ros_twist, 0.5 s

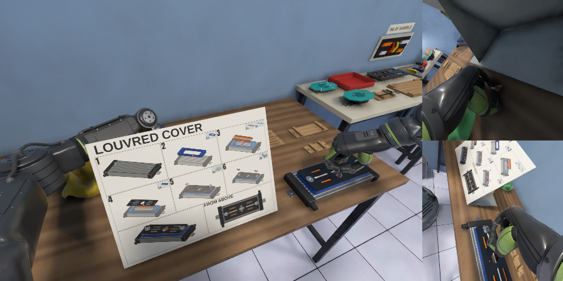R 543 -199 121, 1 7 -100, 7 100 7, 0, tips 18 38 106, 20 51 108, 6 45 63, -10 42 56, -22 42 51. L 520 243 -3, -1 -9 -100, -5 100 -9, 12, tips 17 -28 106, 18 -66 108, 6 -43 74, -10 -40 66, -21 -39 59. Base. Camera 105 24 528, 73 22 -64, 28 -96 0

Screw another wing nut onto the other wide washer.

right_twist: {linear: {x: -0.001, y: 0.000, z: 0.001}, angular: {x: 0.00, y: 0.00, z: 0.00}}
right_gripper: {position: 0.000}
right_thumb: {thumb_x: 0.000, thumb_y: 0.000, thumb_z: 0.000}
right_index: {index_x: 0.000, index_y: 0.000, index_z: 0.000}
right_middle: {middle_x: 0.000, middle_y: 0.000, middle_z: 0.000}
right_ring: {ring_x: 0.000, ring_y: 0.000, ring_z: 0.000}
right_little: {little_x: 0.000, little_y: 0.000, little_z: 0.000}
left_twist: {linear: {x: 0.000, y: 0.000, z: -0.009}, angular: {x: 0.00, y: 0.00, z: 0.00}}
left_gripper: {position: 0.012}
left_thumb: {thumb_x: 0.000, thumb_y: 0.000, thumb_z: 0.000}
left_index: {index_x: 0.000, index_y: 0.000, index_z: 0.000}
left_middle: {middle_x: 0.000, middle_y: 0.000, middle_z: 0.000}
left_ring: {ring_x: 0.000, ring_y: 0.000, ring_z: 0.000}
left_little: {little_x: 0.000, little_y: 0.000, little_z: 0.000}
cmd_vel: {linear: {x: 0.000, y: 0.000}, angular: {z: 0.001}}
